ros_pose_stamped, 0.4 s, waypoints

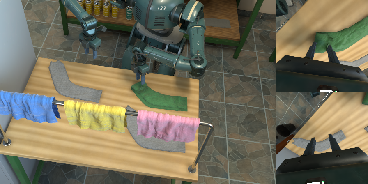R 447 -178 974, 0 0 -100, 17 99 0, 44. L 385 94 861, 9 16 -98, 49 85 18, 38. Base. Camera 1440 508 2210, -57 -23 -79, -45 89 7
right_pose: {position: {x: 0.4468, y: -0.1778, z: 0.9737}, orientation: {x: 0.083, y: 0.997, z: 0.001, w: 0.000}}
right_gripper: {position: 0.0438}
left_pose: {position: {x: 0.3846, y: 0.0944, z: 0.8606}, orientation: {x: 0.258, y: 0.962, z: 0.091, w: 0.021}}
left_gripper: {position: 0.0380}
base: {forward: 0.0000, left: 0.0000, turn_left: 0.000}

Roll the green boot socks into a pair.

right_pose: {position: {x: 0.4468, y: -0.1777, z: 0.9736}, orientation: {x: 0.083, y: 0.997, z: 0.001, w: 0.000}}
left_pose: {position: {x: 0.3839, y: 0.0837, z: 0.8575}, orientation: {x: 0.261, y: 0.961, z: 0.091, w: 0.023}}
base: {forward: 0.0002, left: -0.0001, turn_left: 0.000}
